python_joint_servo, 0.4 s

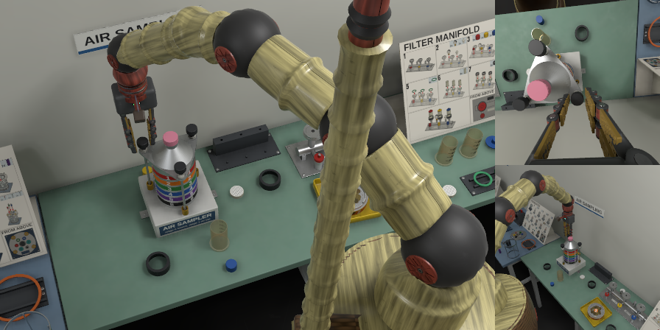R joints -46 55 17 58 0 50 29, 561 551 258, 0 1 -100, -28 96 1, 34. Torso joints 464. Base. Camera -508 321 1500, 62 -1 -78, -2 -100 1
arm.servo_j([-0.802, 0.964, 0.292, 1.005, 0.004, 0.866, 0.513])
arm.gripper.move(0.034)
torso.move(0.464)
base.move(0.000, 0.000, 0.000)

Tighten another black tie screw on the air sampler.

arm.servo_j([-0.802, 0.965, 0.296, 0.999, 0.004, 0.867, -0.411])
